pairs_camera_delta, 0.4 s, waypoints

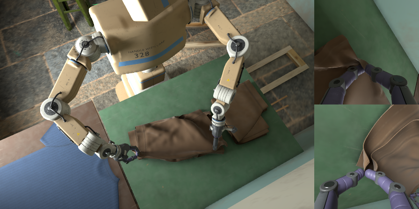R -105 257 1080, 53 30 79, 56 -83 -6, 0, tips 0 -12 145, 0 4 146. L 291 215 1070, 3 87 50, -31 48 -82, 0, tips 0 4 145, 0 -7 149. Base. Camera 1159, 1 -33 -94

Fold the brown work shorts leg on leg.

R: position x=+2 y=+11 z=+12 rotation rx=+0.7 ry=+0.4 rz=+2.2 thumb thumb_x=+0 thumb_y=+24 thumb_z=-13 index index_x=+0 index_y=-33 index_z=-23 | L: position x=+3 y=+20 z=+23 rotation rx=-0.7 ry=+3.0 rz=+1.2 thumb thumb_x=+0 thumb_y=-25 thumb_z=-16 index index_x=+0 index_y=+42 index_z=-29 | base forward=+0 left=+0 turn_left=+0.0
